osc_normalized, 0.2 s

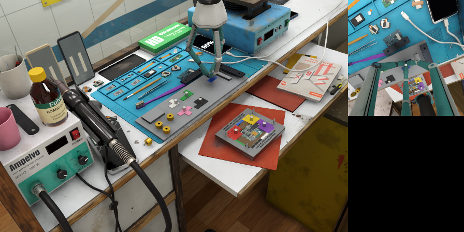R 744 -86 824, 0 0 -100, -82 -57 0, 4, tips 0 -9 199, 7 4 199, -7 4 199. Base. Camera 235 498 1339, 57 -49 -65, -70 -71 -8

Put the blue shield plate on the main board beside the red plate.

[-0.324, 0.079, 0.004, 0.000, 0.000, 0.000, 1.00, 0.000, 0.000, 0.000, 0.000, 0.000, 0.000, 0.000, 0.000, 0.000, 0.000, 0.000, 0.000]
